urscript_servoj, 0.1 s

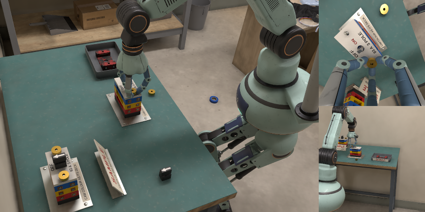R joints -22 26 83 -2 63 -112, 491 205 111, -3 2 -100, -71 71 3, 19, tips 0 -19 146, 16 9 146, -13 8 146. Torso joints 215. Camera 505 1014 796, -9 -73 -68, -100 5 9
servoj([-0.3818, 0.4521, 1.4459, -0.0436, 1.0977, -1.9613])
rq_move(220)
set_thumb([0.000, -0.019, 0.146])
set_index([0.016, 0.009, 0.146])
set_middle([-0.013, 0.008, 0.146])
set_torso([0.215])

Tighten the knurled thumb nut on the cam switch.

servoj([-0.3822, 0.4523, 1.4487, -0.0442, 1.0975, -1.4423])
rq_move(248)
set_thumb([0.000, -0.010, 0.143])
set_index([0.007, 0.006, 0.141])
set_middle([-0.006, 0.002, 0.141])
